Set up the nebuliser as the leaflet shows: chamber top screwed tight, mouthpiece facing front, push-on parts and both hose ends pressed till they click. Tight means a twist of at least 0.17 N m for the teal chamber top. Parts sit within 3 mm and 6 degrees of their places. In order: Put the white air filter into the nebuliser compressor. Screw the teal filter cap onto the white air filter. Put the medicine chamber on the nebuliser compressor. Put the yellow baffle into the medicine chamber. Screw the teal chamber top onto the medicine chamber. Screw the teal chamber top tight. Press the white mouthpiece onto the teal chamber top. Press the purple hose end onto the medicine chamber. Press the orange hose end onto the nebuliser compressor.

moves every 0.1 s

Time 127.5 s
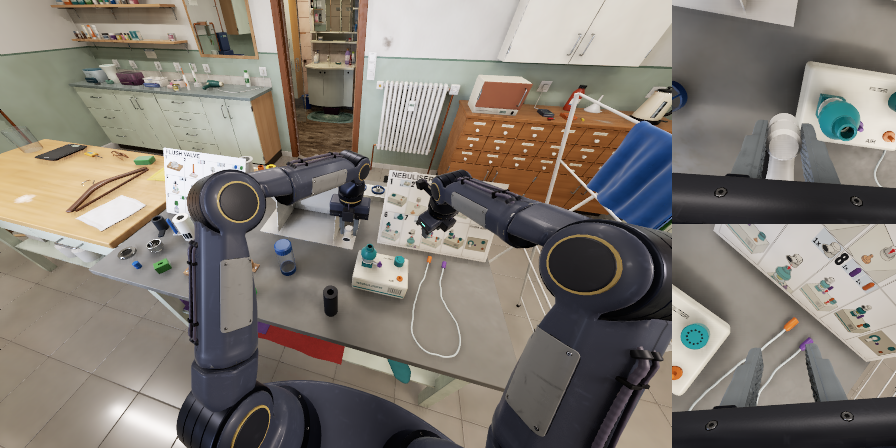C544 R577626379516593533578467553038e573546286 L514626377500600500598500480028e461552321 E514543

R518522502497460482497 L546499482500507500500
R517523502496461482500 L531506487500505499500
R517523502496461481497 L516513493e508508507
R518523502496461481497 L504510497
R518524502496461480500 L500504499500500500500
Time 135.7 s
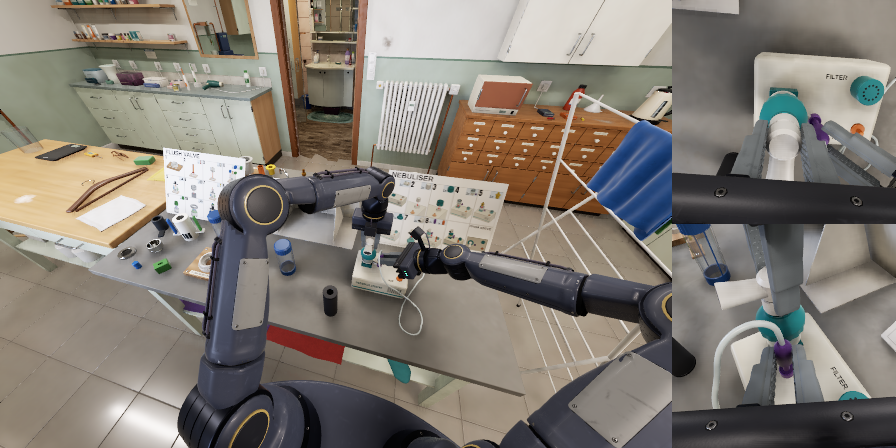C544 R537642365434557549560500580014e614568281 L528634372502600500596498474028e467556324 E514543

hold
R500501499499499500500
R500503499
R500504500
R500504500
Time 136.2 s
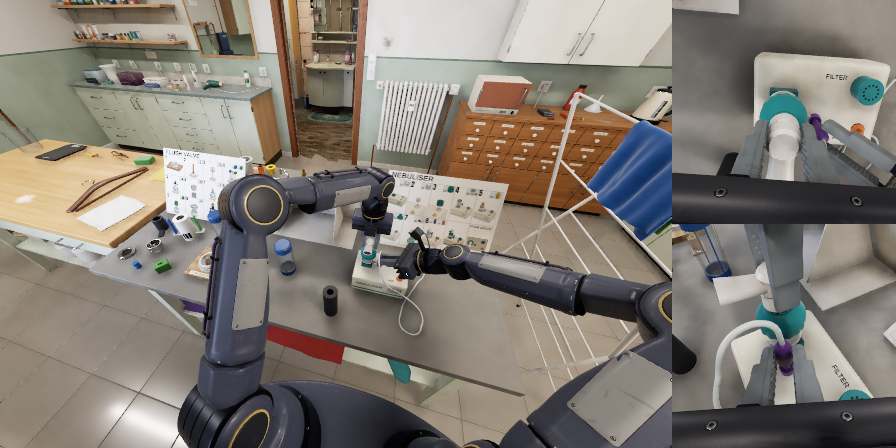C544 R537643365434558548559501581014e614569282 L528634372502600500596498474028e467556324 E514543

R500505500
R500505499
R500506499
R500506499
R499507499
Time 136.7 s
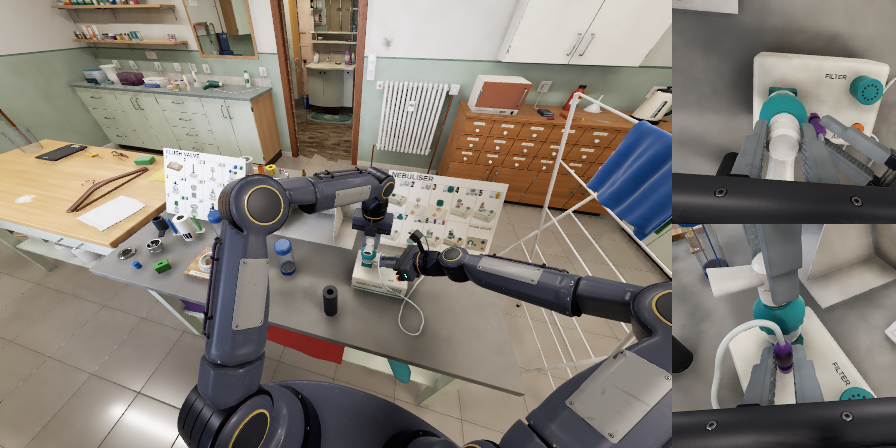C544 R537645366433557548559500581014e615571283 L528634372503600500596497474028e467556324 E514543

R499508499
R499509499
R499510499
R499508499
hold
